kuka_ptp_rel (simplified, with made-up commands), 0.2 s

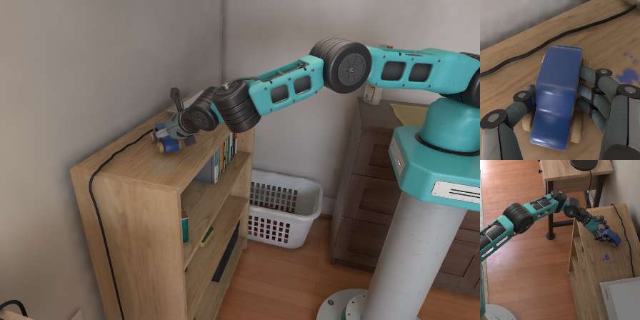R joints -33 78 41 52 17 117, 756 200 295, 72 -43 -55, -51 -86 0, 37, tips 0 -28 121, 19 26 122, 0 24 122, -19 23 122. Camera 362 898 638, 23 -85 -47, -96 -28 4

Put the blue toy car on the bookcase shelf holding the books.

GRIP(19.7)
SET_thumb({thumb_x 0.0, thumb_y 3.4, thumb_z -1.5})
SET_index({index_x 0.0, index_y -5.7, index_z -0.8})
SET_middle({middle_x 0.0, middle_y -4.6, middle_z -0.9})
SET_ring({ring_x 0.0, ring_y -4.0, ring_z -0.7})
